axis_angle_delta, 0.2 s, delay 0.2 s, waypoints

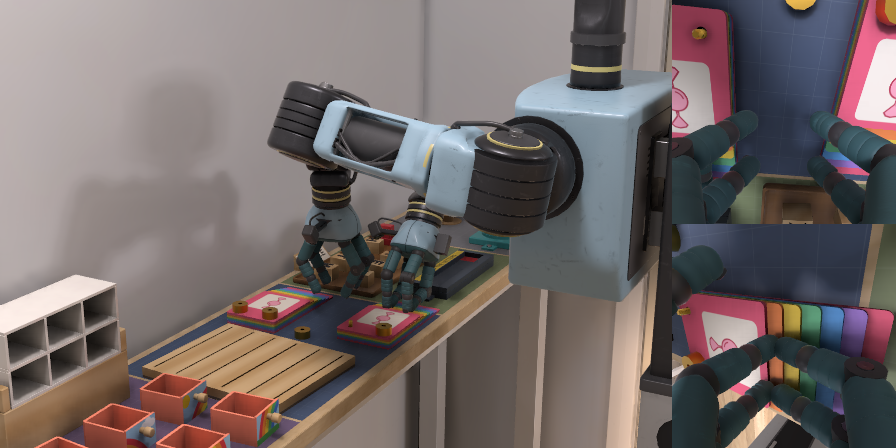R 379 -131 842, 1 54 -84, 1 -84 -54, 0, tips 19 -10 131, 19 1 127, -19 -2 126, -19 -15 130. L 472 -86 876, 1 -8 -100, 100 9 0, 34, tips 18 25 131, 19 -25 131, -19 -25 131, -19 25 131. Base. Camera -336 1298 1455, 48 -83 -29, -87 -50 -1

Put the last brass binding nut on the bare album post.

right position: 0.0 0.0 -0.8; rotation: -0.87 0.36 -0.34 0.7; thumb: 0.0 0.5 -0.2; index: 0.0 0.2 0.1; middle: 0.0 0.3 0.2; ring: 0.0 0.8 -0.3
left position: 0.2 0.7 0.5; rotation: 0.01 0.14 0.99 1.4; gripper: 3.5; thumb: 0.0 0.0 0.0; index: 0.0 0.0 0.0; middle: 0.0 0.0 0.0; ring: 0.0 0.0 0.0
base: 0.0 0.0 0.0
